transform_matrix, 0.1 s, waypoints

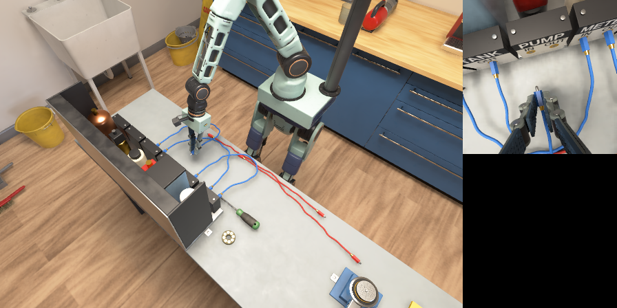R 456 -144 89, 23 1 -97, 1 -100 -1, 13. Base. Camera 831 409 976, -42 -39 -82, -66 75 -2
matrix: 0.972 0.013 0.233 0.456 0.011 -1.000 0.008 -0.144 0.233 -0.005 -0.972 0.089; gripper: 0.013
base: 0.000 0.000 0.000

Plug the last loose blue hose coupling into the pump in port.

matrix: 0.973 0.001 0.229 0.492 0.001 -1.000 -0.001 -0.146 0.229 0.001 -0.973 0.072; gripper: 0.000
base: 0.000 -0.001 0.000
